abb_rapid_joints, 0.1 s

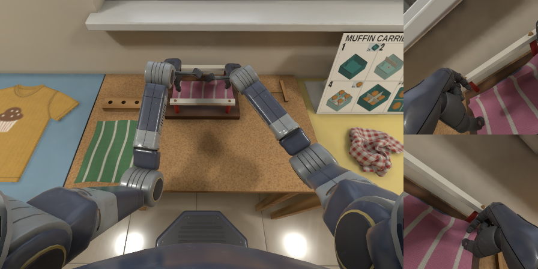R joints 18 44 -53 68 6 -52 40, 677 -105 49, 24 5 -97, 97 -2 24, 4, tips 15 33 125, 16 60 126, 6 44 75, -10 40 67, -21 39 60. L joints -20 34 11 79 -12 -61 10, 650 90 92, 24 -5 -97, -97 -1 -24, 41, tips 15 -8 124, 14 -84 126, 7 -44 74, -10 -40 66, -22 -39 60. Torso joints 537. Base. Head 0 60. Camera 101 0 621, 50 0 -87, 0 -100 0
T_ROB_R: MoveAbsJ [18.1,43.6,-53.2,68.2,6.0,-52.4,40.3], vmax, fine, tool0;
T_ROB_R: g_MoveTo 4.3;
T_ROB_R: Set_thumb [15.0,32.8,124.5];
T_ROB_R: Set_index [16.0,60.4,125.5];
T_ROB_R: Set_middle [6.4,43.7,74.9];
T_ROB_R: Set_ring [-9.8,40.1,66.5];
T_ROB_R: Set_little [-21.2,39.3,59.8];
T_ROB_L: MoveAbsJ [-20.3,33.6,10.8,78.8,-11.9,-60.9,10.4], vmax, fine, tool0;
T_ROB_L: g_MoveTo 41.0;
T_ROB_L: Set_thumb [15.1,-8.2,124.4];
T_ROB_L: Set_index [14.5,-84.5,125.6];
T_ROB_L: Set_middle [6.6,-43.9,74.3];
T_ROB_L: Set_ring [-9.9,-40.2,65.7];
T_ROB_L: Set_little [-21.5,-38.8,59.8];
Set_torso [537.3];
Set_base [0.0,0.0,0.0];
Set_head [0.1,60.1];

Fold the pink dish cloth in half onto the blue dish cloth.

T_ROB_R: MoveAbsJ [18.1,43.6,-53.1,68.2,5.9,-52.4,40.3], vmax, fine, tool0;
T_ROB_R: g_MoveTo 5.3;
T_ROB_R: Set_thumb [15.0,31.4,124.5];
T_ROB_R: Set_index [15.5,62.6,125.6];
T_ROB_R: Set_middle [6.4,43.7,75.1];
T_ROB_R: Set_ring [-9.8,40.2,66.9];
T_ROB_R: Set_little [-20.6,39.3,59.8];
T_ROB_L: g_MoveTo 41.2;
T_ROB_L: Set_thumb [14.5,-7.8,124.9];
T_ROB_L: Set_index [14.5,-84.7,125.6];
T_ROB_L: Set_middle [6.6,-43.9,74.4];
T_ROB_L: Set_ring [-10.0,-40.1,65.4];
T_ROB_L: Set_little [-21.3,-39.3,60.0];
Set_base [0.1,-0.1,0.0];
